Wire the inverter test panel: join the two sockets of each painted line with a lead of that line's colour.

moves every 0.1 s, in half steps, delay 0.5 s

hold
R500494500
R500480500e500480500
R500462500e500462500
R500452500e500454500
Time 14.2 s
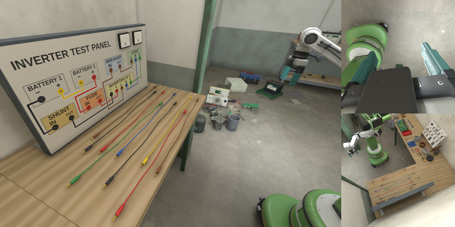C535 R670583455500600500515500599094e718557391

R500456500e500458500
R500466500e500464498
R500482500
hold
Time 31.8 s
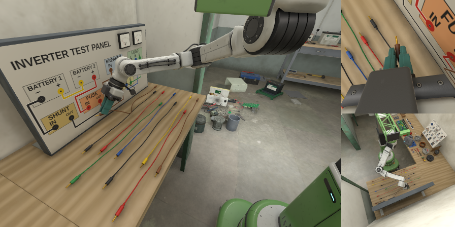C535 R429603397454582465440500580011e542548435

R520456540500536500500e525492506
R516460545498536498500
R510464549500536498500
R505466556500538500500
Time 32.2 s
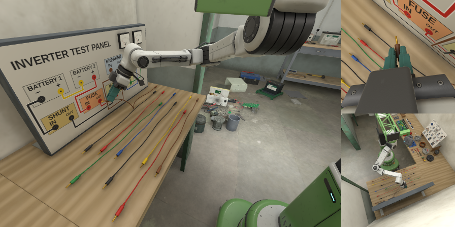C535 R436591405446582479463500593011e552548437

R501468560500538500500
R497470564500536500500
R493472565502536500500e488486505
R491474563502536500500e484484505
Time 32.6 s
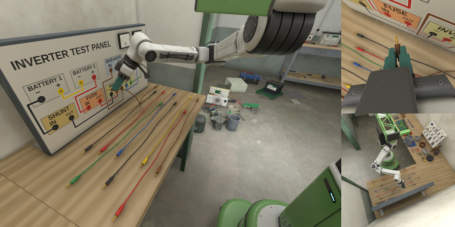C535 R440582415443582494490501599011e556547438

R492480551500532500500e482488504
R491488537500526500500
R492496521500518500500
R495500510500510500500
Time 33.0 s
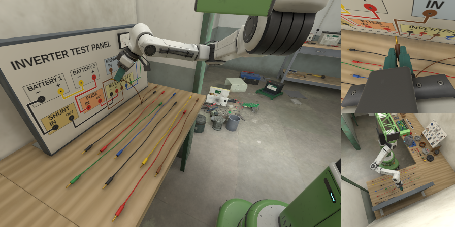C535 R440575427444582509517501599011e555545438

hold
R500500500500502500500
R500500500
hold
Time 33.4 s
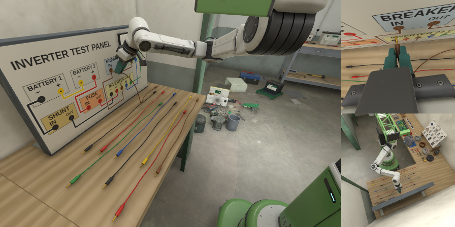C535 R438572437447582521538500593011e551543439

hold
R494498501
R486498503502498502500
R483500508
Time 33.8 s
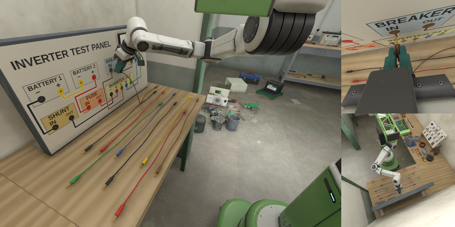C535 R438572438448582523541501591011e550544439

R483500508
R483498508
R483498508
R481498508
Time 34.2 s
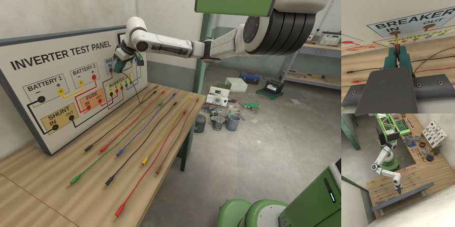C535 R436572439447582523541500591011e549544438

R483498508502500504500
R481498510503500508500
R479498510
R481498510
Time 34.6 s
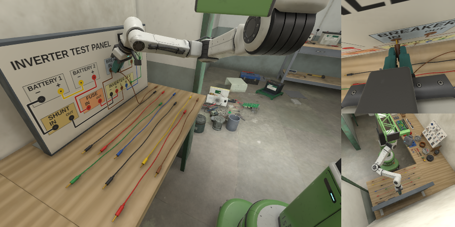C535 R433572440448582523540500592011e547543438

hold
hold
R490498505502500504500
R496498502502500502514
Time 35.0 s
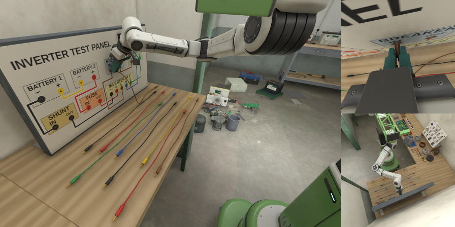C535 R432572441447582523540501592011e545543438

hold
R496500502e502496502
hold
hold
R502498498
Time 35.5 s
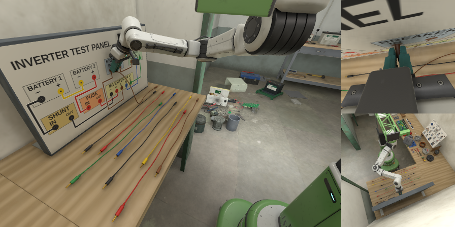C535 R432572441448582523540500592011e545543438

R504496498
R512482495
R524466494500502500503
R543454504500514500500
